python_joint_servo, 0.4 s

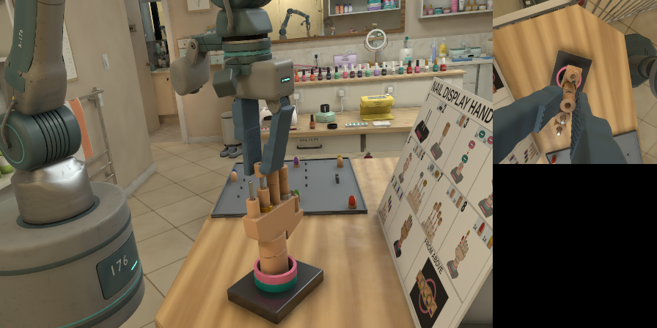R joints 15 20 97 0 64 -79, 537 -137 1100, -2 1 -100, -90 44 2, 17. Torso joints 190. Camera 688 -659 1291, -29 90 -33, 96 27 -10
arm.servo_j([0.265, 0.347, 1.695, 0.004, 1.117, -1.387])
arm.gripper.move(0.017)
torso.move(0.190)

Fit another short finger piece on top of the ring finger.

arm.servo_j([0.266, 0.362, 1.724, 0.004, 1.073, -1.387])
arm.gripper.move(0.000)
